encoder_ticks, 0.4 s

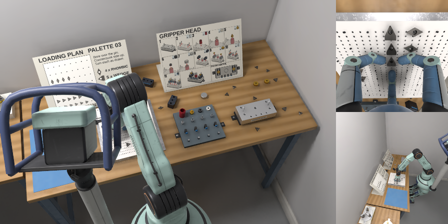R joints -11 29 114 -3 30 45, 429 83 28, 1 0 -100, 84 -54 1, 32, tips 0 -23 133, 20 11 132, -22 13 133. Torso joints 283. Base. Camera -429 115 1409, 53 -17 -83, -31 -95 -1
1927,2373,3342,2014,2390,2565,32,0,-23,133,20,11,132,-22,13,133,283,0,0,2048

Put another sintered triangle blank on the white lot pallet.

1975,2331,3376,2028,2397,2485,31,0,-23,133,20,11,133,-21,12,133,283,0,0,2048
